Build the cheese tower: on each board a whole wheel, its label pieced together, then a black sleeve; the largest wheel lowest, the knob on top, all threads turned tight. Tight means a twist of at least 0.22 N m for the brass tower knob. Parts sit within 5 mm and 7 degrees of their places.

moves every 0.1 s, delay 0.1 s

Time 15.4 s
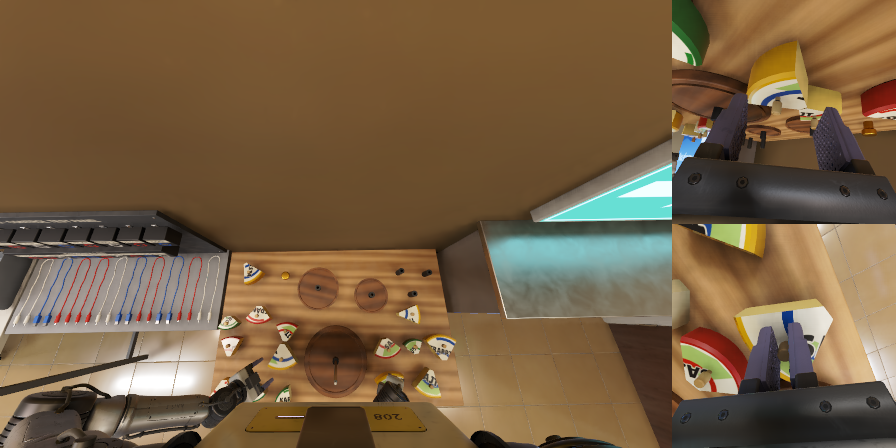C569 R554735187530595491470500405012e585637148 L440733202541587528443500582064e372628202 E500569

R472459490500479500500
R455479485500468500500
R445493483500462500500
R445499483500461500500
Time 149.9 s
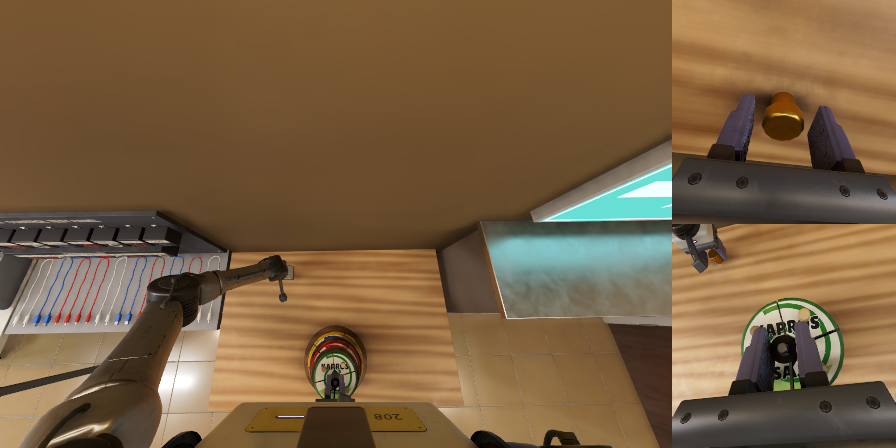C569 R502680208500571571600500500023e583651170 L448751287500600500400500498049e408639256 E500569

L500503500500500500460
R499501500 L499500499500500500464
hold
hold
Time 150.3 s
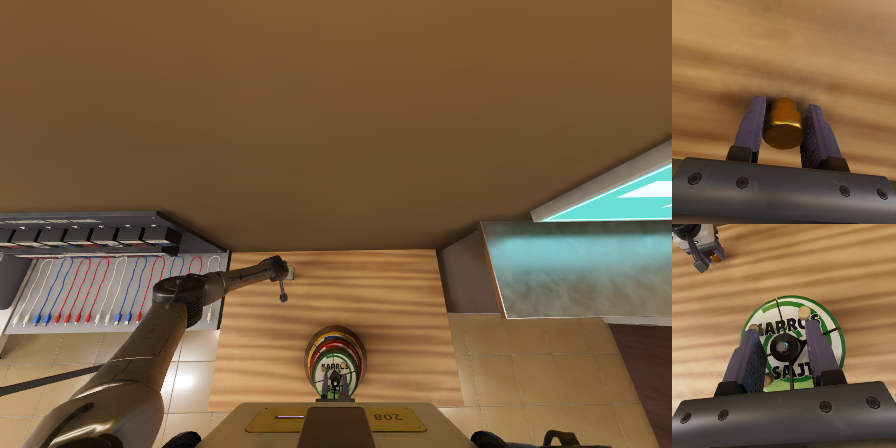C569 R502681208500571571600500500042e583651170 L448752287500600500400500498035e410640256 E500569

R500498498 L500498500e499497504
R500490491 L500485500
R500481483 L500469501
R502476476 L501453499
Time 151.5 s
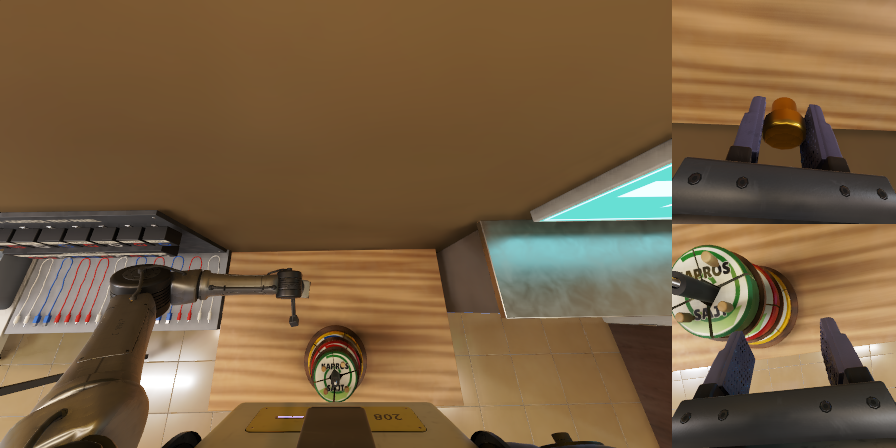C569 R531678189499583555600500501064e610636165 L471711266500600500401500513035e397629260 E500569

R543530535491500500500 L545470462500509500500e531514507
R541529536491501500500 L545469461499508500500e536515506
R539527534492500500500 L543469461499508500500e540514506
R532522527493500500500 L538465460500509500500e540513505
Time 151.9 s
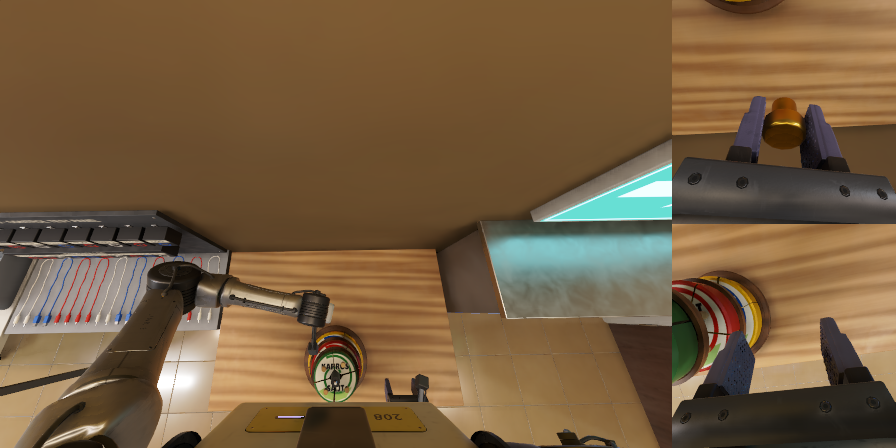C569 R551692206499590543600501500064e630627185 L493696247500600500404500527035e414636264 E500569

R523516519495500499500 L530459459500509500500e538510504
R511509510 L519453459499509500500e533508503
R503503503499500500500 L509451461499508500500e529506501
L503456461500507500500e531502506
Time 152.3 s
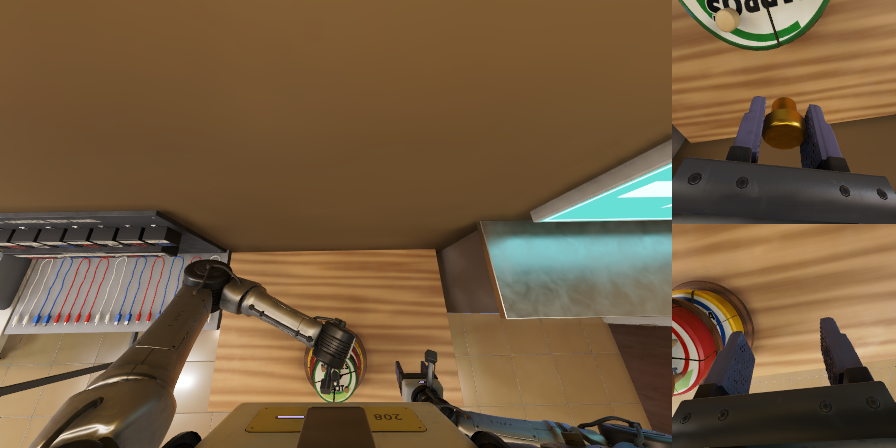C569 R557696211500592538600500500064e634624190 L502677230500600500408500539035e428640265 E500569

L501467462500507500500e538494514
L501482464500505500500e539491515
R500499500 L500495465499503501500e536493509
L500503467499503501500e528501498
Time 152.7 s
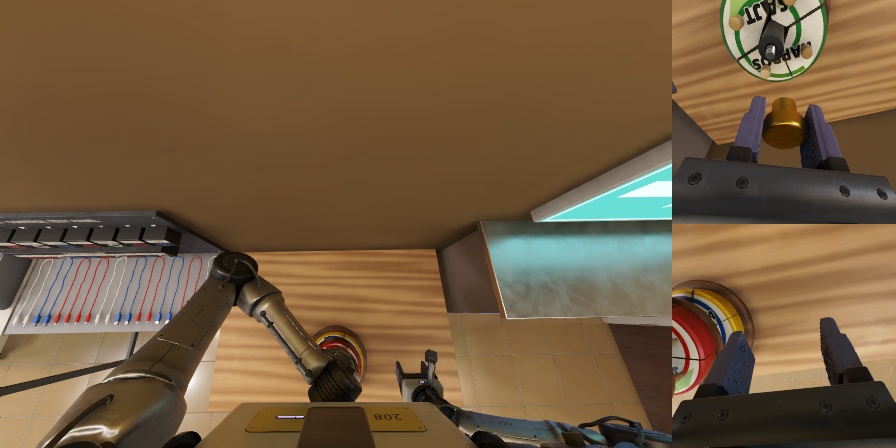C569 R557696211500592538600500500064e634624190 L502668214500600500411500546035e444637270 E500569

L500505472e518509489
L500503483500501500500
L500501494
hold
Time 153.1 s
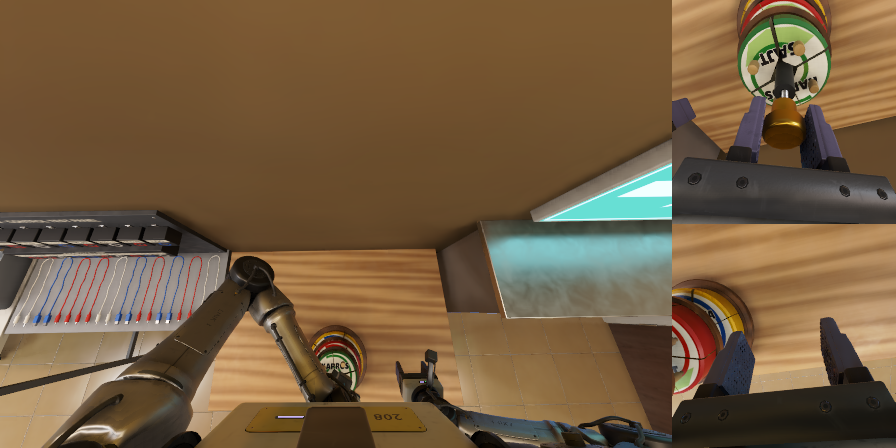C569 R557696211500592538600500500064e634624190 L502669206500600500412500548035e449640266 E500569

hold
L500504501
L500507501
L500507501
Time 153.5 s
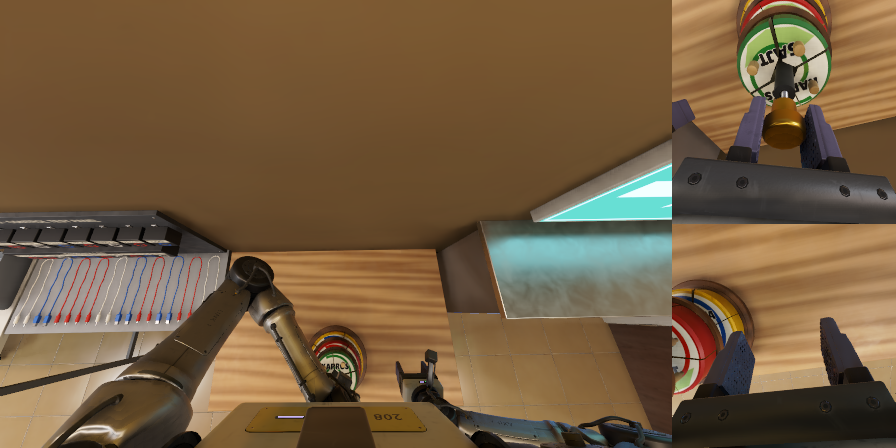C569 R557696211500592538600500500064e634624190 L502671207500600500412500548035e449640266 E500569

L500505500
L500505500
L500506500
L500507500
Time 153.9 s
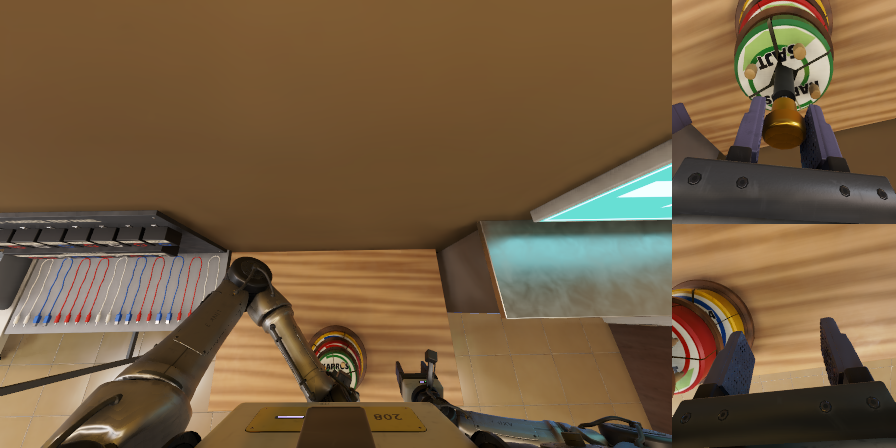C569 R557696211500592538600500500064e634624190 L502673207500600500412500548035e448640266 E500569

L500507500500503500500
L500504500500522500500e512488514
L501503500500542500500e526475525
L501502500500551500500
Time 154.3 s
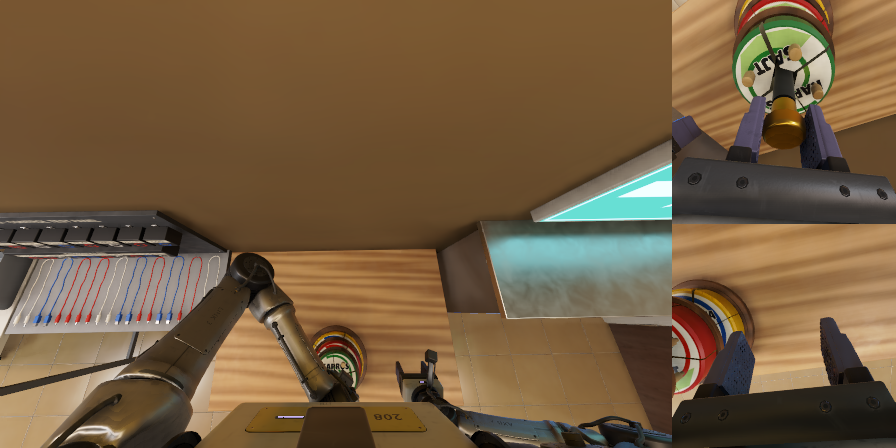C569 R557696211500592538600500500064e634624190 L502675207500600500431500572035e453635271 E500569

L500502500500553500500
L500502500500554500500e524477516
L500502500500554500500e512488508
L500502500500554500500e504496503
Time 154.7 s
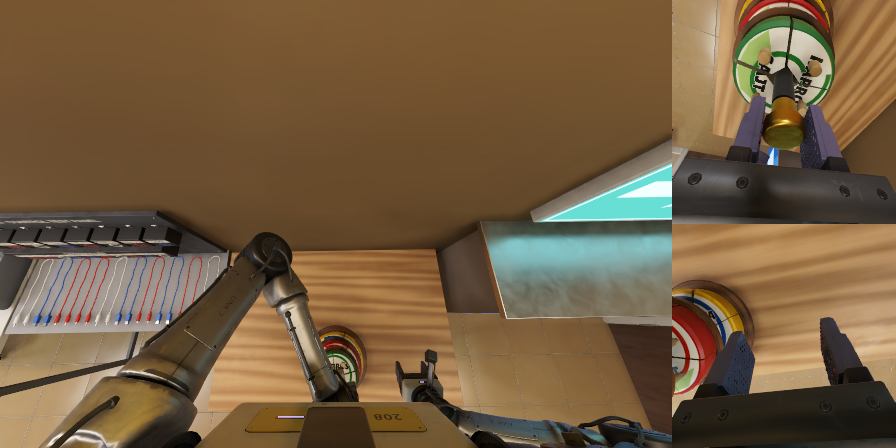C569 R557696211500592538600500500064e634624190 L502675207500600500492500600035e461627277 E500569

L500502501500554500500e501499501
R500500500 L500502501500554500500e497502499
L500502501500554500500e495503498
L500502501500554500500e497502499
